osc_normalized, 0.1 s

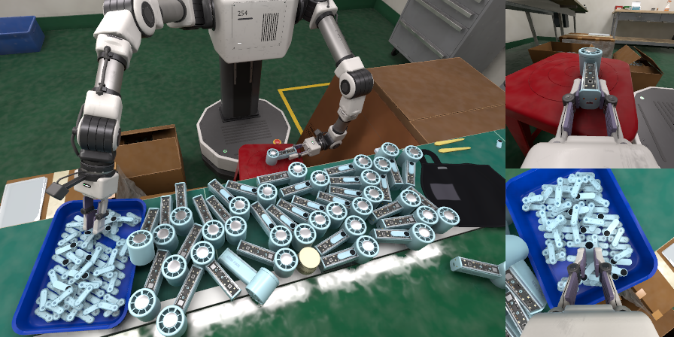R 774 -575 802, 48 -33 -81, -57 -82 0, 13. L 440 93 485, 10 -99 -7, -99 -10 0, 26. Camera 1117 -323 1398, -56 20 -80, 27 96 6

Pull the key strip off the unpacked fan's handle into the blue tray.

[0.000, 0.000, 0.000, -0.006, 0.003, 0.000, 0.41, 0.000, 0.000, 0.000, 0.000, 0.000, 0.000, 0.04]
